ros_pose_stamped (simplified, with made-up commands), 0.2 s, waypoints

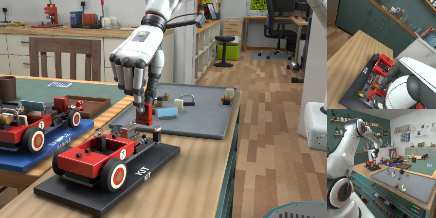R 603 478 879, 1 1 -100, 18 98 1, 2, tips 22 49 176, 23 82 178, 10 63 89, -15 60 80, -31 60 72. Base. Camera 292 1278 1137, 29 -91 -30, -95 -31 1
pose: {position: {x: 0.6029, y: 0.4780, z: 0.8788}, orientation: {x: 0.091, y: 0.996, z: 0.004, w: 0.006}}
gripper: {position: 0.0023}
thumb: {thumb_x: 0.0216, thumb_y: 0.0488, thumb_z: 0.1761}
index: {index_x: 0.0226, index_y: 0.0816, index_z: 0.1781}
middle: {middle_x: 0.0096, middle_y: 0.0633, middle_z: 0.0892}
ring: {ring_x: -0.0145, ring_y: 0.0603, ring_z: 0.0798}
little: {little_x: -0.0314, little_y: 0.0596, little_z: 0.0724}
base: {forward: 0.0000, left: 0.0000, turn_left: 0.000}

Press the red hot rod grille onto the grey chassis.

pose: {position: {x: 0.6032, y: 0.4800, z: 0.8615}, orientation: {x: 0.087, y: 0.996, z: 0.009, w: 0.005}}
gripper: {position: 0.0000}
thumb: {thumb_x: 0.0227, thumb_y: 0.0614, thumb_z: 0.1722}
index: {index_x: 0.0246, index_y: 0.0686, index_z: 0.1740}
middle: {middle_x: 0.0095, middle_y: 0.0632, middle_z: 0.0890}
ring: {ring_x: -0.0148, ring_y: 0.0607, ring_z: 0.0794}
little: {little_x: -0.0309, little_y: 0.0596, little_z: 0.0724}
